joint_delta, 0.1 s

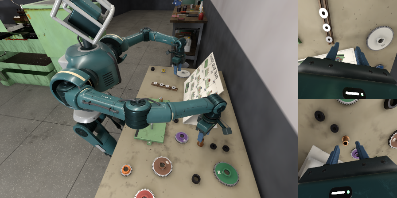R joints 94 18 -104 49 -79 82 67, 618 -173 88, 0 0 -100, -60 -80 0, 50. L joints 91 66 -91 98 -90 90 5, 461 361 112, 1 0 -100, 46 89 0, 50. Torso joints 393. Base. Camera 464 -624 687, -17 73 -66, 98 20 -3

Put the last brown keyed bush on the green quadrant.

R502496495495505499694500
